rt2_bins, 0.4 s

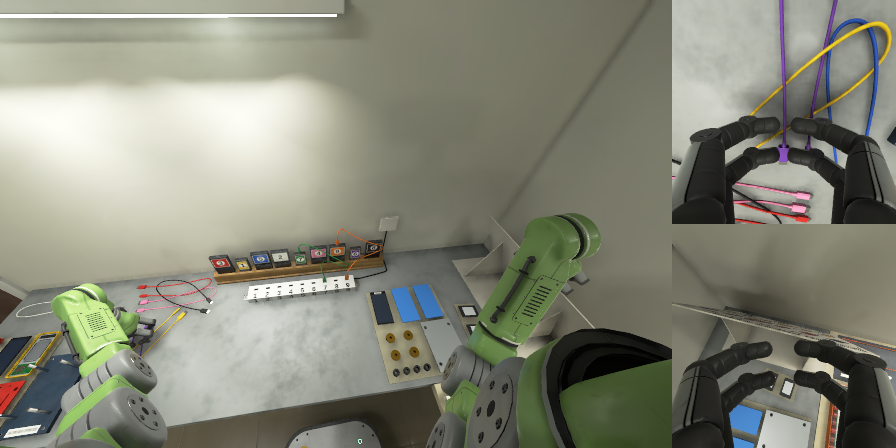R 358 -593 327, 16 -62 -77, -97 -26 0, 21, tips 18 -19 130, 18 18 130, -18 18 131, -18 -18 130. L 477 584 21, 0 0 -100, -20 98 0, 9, tips 18 13 129, 18 -12 129, -18 -12 129, -18 12 129. Base. Camera 115 -12 808, 71 -11 -69, -15 -99 0

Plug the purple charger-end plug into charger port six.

0 128 128 128 128 128 128 214 128 128 128 128 128 128 128 128 128 128 128 128 128 127 112 128 128 128 229 128 128 128 128 128 128 128 128 128 128 128 128 128 128 128
